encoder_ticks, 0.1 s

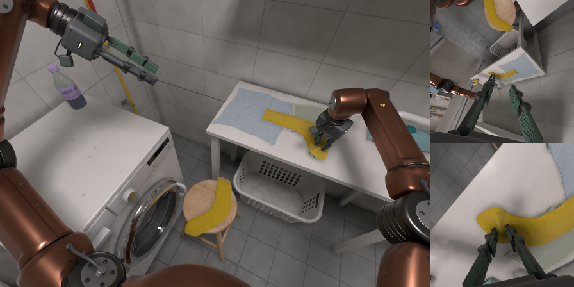R joints 106 34 -78 33 -94 85 -130, 861 -152 828, 20 -11 -97, 47 88 0, 26. L joints 60 100 3 94 131 -92 -21, 576 402 1174, 41 -61 -68, 84 54 3, 40. Torso joints 192. Camera 228 33 1478, 54 26 -80, 44 -90 0
3252,2432,1159,2427,982,3015,574,26,2731,3185,2084,3122,3543,1006,1805,40,192

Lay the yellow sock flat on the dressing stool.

3251,2427,1159,2421,982,3012,573,18,2735,3183,2082,3121,3541,1004,1806,40,192
